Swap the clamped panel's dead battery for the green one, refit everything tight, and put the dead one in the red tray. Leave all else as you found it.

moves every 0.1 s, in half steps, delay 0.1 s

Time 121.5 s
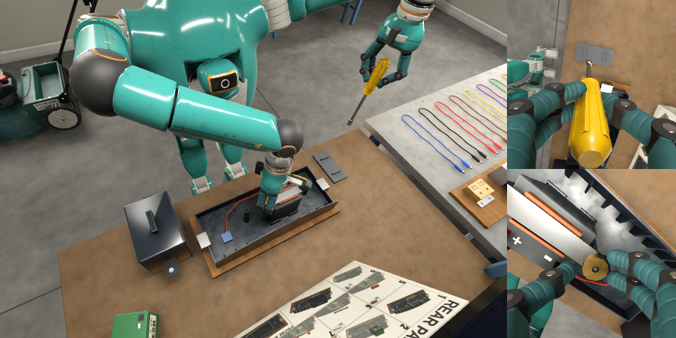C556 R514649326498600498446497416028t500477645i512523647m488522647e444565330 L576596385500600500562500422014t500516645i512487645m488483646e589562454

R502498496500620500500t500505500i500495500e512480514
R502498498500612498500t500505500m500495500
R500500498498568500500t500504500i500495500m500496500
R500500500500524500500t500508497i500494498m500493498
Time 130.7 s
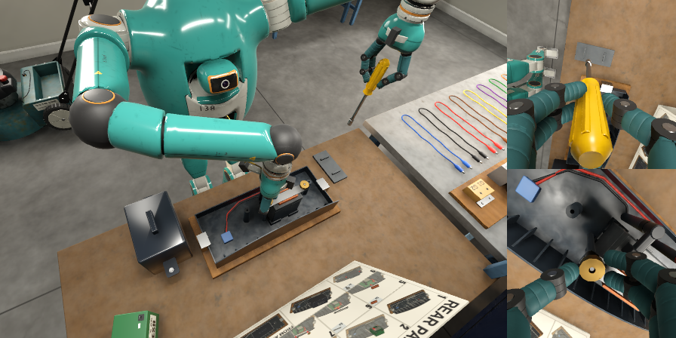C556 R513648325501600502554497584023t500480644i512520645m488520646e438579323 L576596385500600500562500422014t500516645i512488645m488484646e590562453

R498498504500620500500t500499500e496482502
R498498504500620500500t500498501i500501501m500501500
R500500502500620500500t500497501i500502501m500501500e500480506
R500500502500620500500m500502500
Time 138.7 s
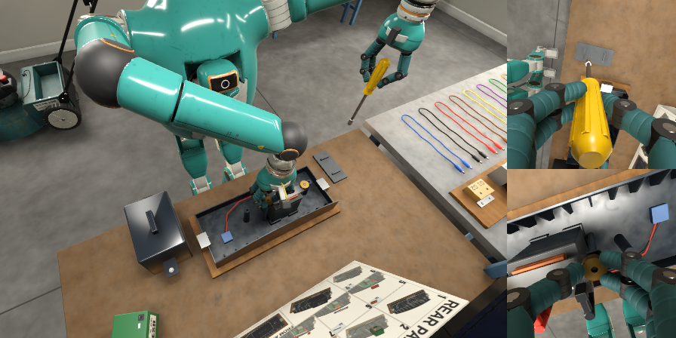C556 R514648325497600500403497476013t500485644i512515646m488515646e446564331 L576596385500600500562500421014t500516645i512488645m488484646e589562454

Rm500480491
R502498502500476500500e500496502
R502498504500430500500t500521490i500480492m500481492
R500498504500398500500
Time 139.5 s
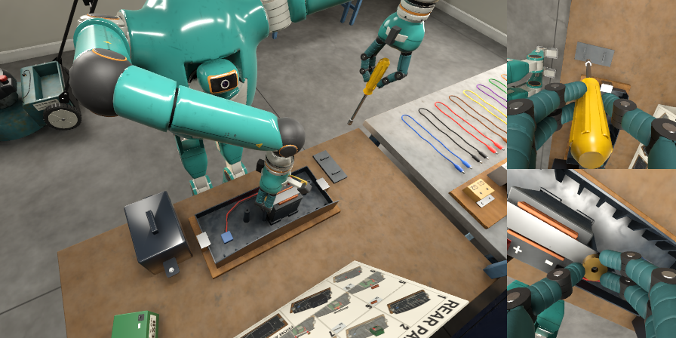C556 R514648326499600497464497407013t500485644i512515646m488515646e444566329 L576596385500600500562500422014t500516645i512488645m488484646e589562454

R500498502502386500500
R500498502502386500500t500518492i500483493
R500498502500388500500e488514492
R500498502500388500500
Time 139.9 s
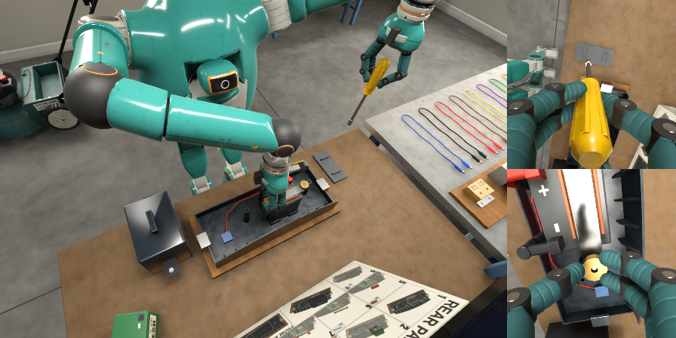C556 R513648326501600498554497416013t500485644i512515646m488515646e440571326 L576596385500600500562500422014t500516645i512488645m488484646e589562454

R500498502502386500500t500518492
R500498502502386500500t500517492i500484493m500484493e492516492
R502498502500388500500
R502498502500388500500t500517493i500485494m500485494
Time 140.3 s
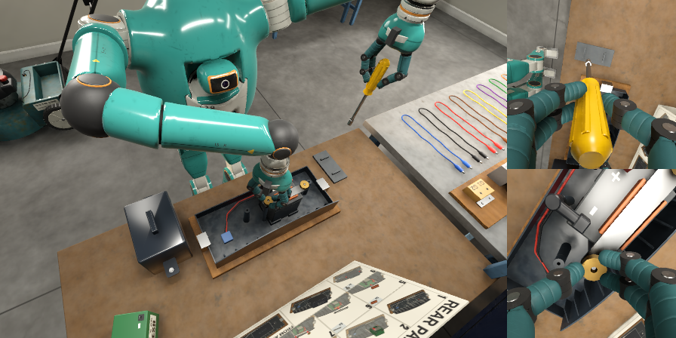C556 R513648325502600499599498485013t500485644i512515646m488515646e438575324 L576596385500600500562500422014t500516645i512488645m488484646e589562454

R502498502502386500500e498514496
R502498502502386500500
R502498502500386500500t500517492i500487494m500486494
R502498502500388500500t500516493i500488495m500487495e504512500
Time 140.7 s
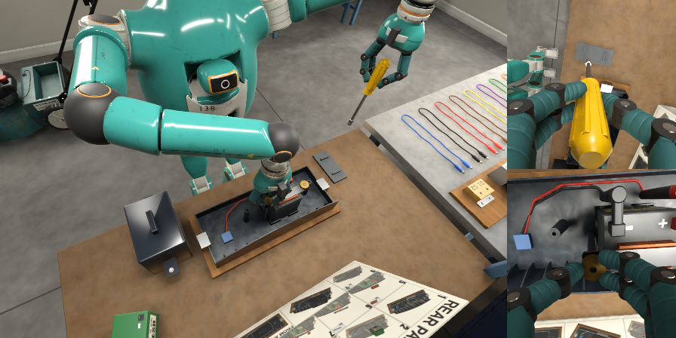C556 R513648325502600502577498564013t500484645i512514646m488514646e438578323 L576596385500600500562500422014t500516645i512488645m488484646e589562454

R502498502500388500500t500515493m500488495
R504498502500386500500
R504500500500386500500i500489496e508510500
R504502500500388500500
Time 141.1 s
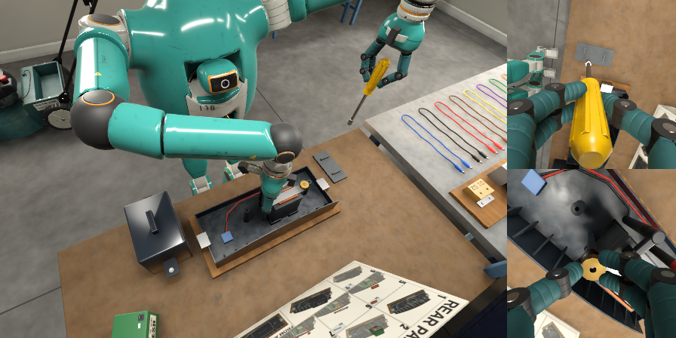C556 R514647324500600502503498600013t500484645i512514646m488514646e439581323 L576596385500600500562500422014t500516645i512488645m488484646e589562454

R504500502500388502500
R504500502500388502500t500516493i500488495e508508502
R504500502500388500500
R504500504500388500500
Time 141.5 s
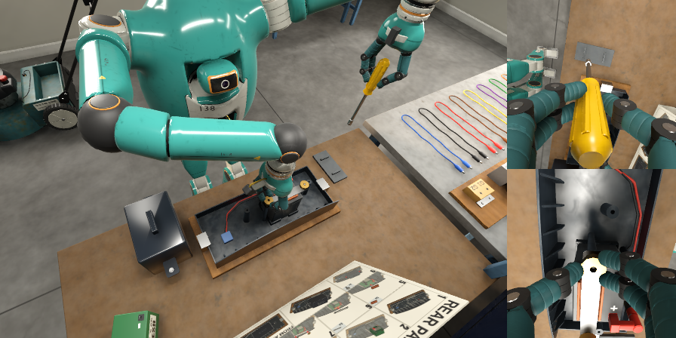C556 R514647325498600501428497569013t500484644i512514646m488514646e441583323 L576596385500600500562500422014t500516645i512488645m488484646e590562453

R504500504500388500500e504504502
R502500504500414500500
R502498502500458500500
R502498502
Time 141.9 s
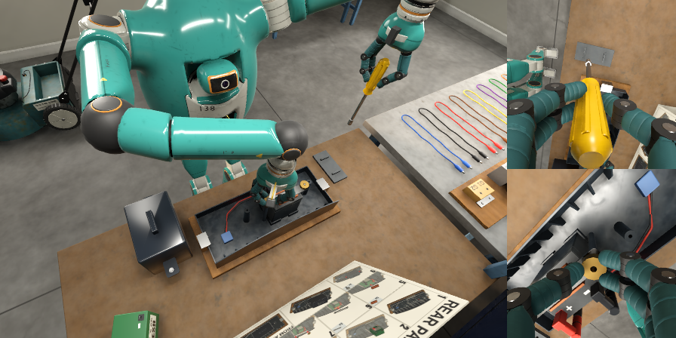C556 R514647325497600500401497515013t500485644i512515646m488515646e441584324 L576596385500600500562500422014t500516645i512488645m488484646e589562454

R502494502
R502488502t500514494
R502480502t500509496i500488496m500488496
R504472500t500507497i500489496m500491497
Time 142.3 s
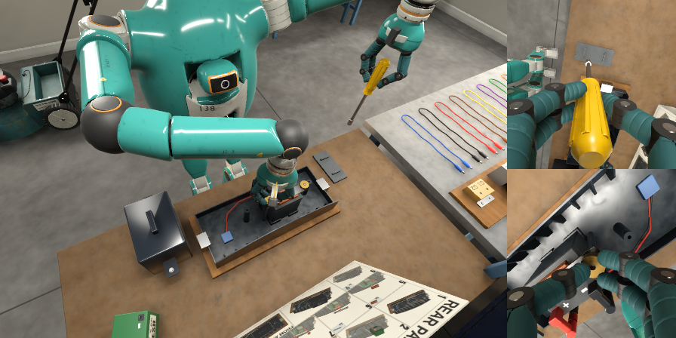C556 R514645325497600500401497515005t500490642i512513645m488511645e441582324 L576596385500600500562500421014t500516645i512488645m488484646e589562454

R502474500t500506498i500492498m500493498
R500482500t500504499i500495499m500496499
Rt500501499i500498499m500499499
Rt500499500i500499500m500501500
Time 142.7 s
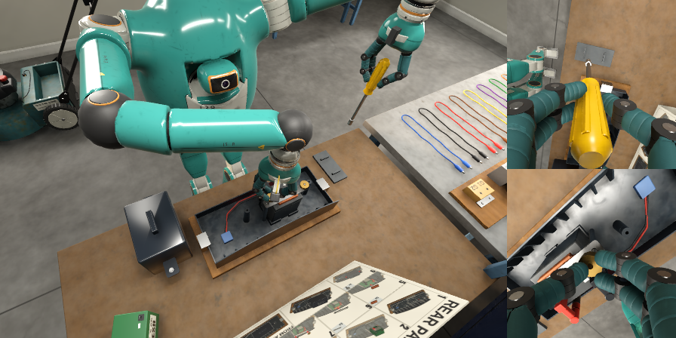C556 R515641325497600500401498515005t500488644i512511646m488510645e441581324 L576596385500600500562500422014t500516645i512488645m488484646e590562454

Rt500498500i500501500
R500498500t500498501m500502501
Rt500496502i500504501m500505502
hold
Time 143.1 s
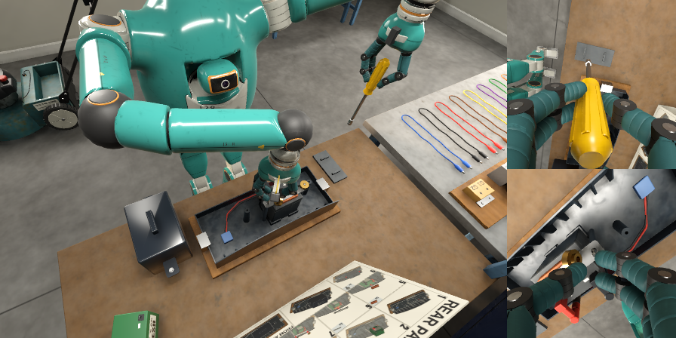C556 R515641325497600500401497515008t500486644i512512646m488512645e441581324 L576596385500600500562500422014t500516645i512488645m488484646e589562454

R498500498
hold
hold
hold
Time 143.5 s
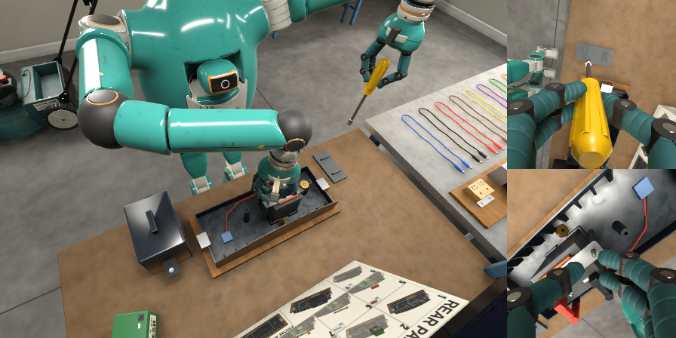C556 R514641325497600500401497515013t500484645i512514646m488515647e441581324 L576596385500600500562500421014t500516645i512488645m488484646e589562454

hold
R500500498500548500500t500498500i500502500m500502500e498492502
R498500498500596500500t500490500i500511500m500510500
R498500498500612500500
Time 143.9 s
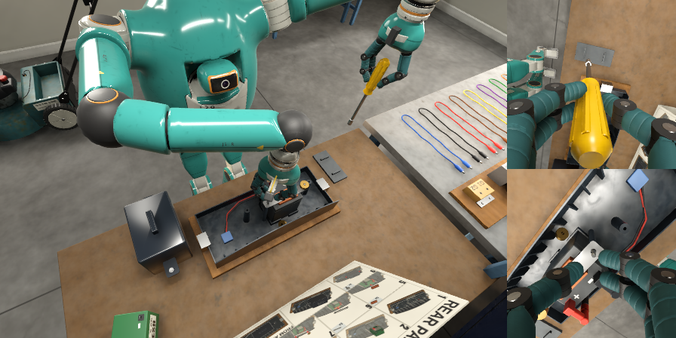C556 R514641325498600501413498548018t500482645i512517646m488517647e441579324 L576596385500600500562500422014t500516645i512488645m488484646e589562454

R496502498500614498500e494490498
R496500498500616498500
R498498500500616500500
R498500500500614500500e494486500
